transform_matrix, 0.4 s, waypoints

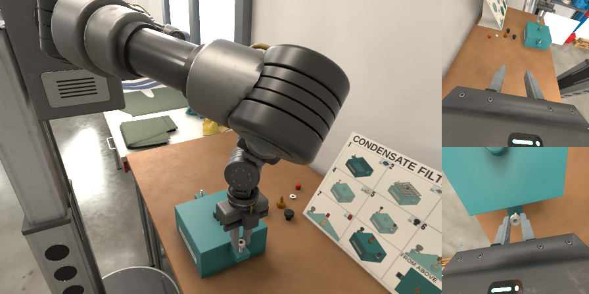R 321 -393 932, 0 0 -100, 100 5 0, 21. L 488 240 1100, -2 -85 -53, -100 1 1, 40. Base. Camera 81 -813 1454, 36 80 -48, 91 -41 0
right matrix: -0.051 0.999 -0.005 0.321 0.999 0.051 -0.001 -0.393 -0.001 -0.005 -1.000 0.932; gripper: 0.021
left matrix: 0.001 -1.000 -0.017 0.488 -0.530 0.014 -0.848 0.240 0.848 0.010 -0.530 1.100; gripper: 0.040
base: 0.000 0.000 0.000

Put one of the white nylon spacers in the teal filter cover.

right matrix: -0.049 0.999 -0.001 0.321 0.999 0.049 0.000 -0.393 0.000 -0.001 -1.000 0.922; gripper: 0.017
left matrix: 0.001 -1.000 -0.017 0.487 -0.530 0.014 -0.848 0.239 0.848 0.009 -0.530 1.100
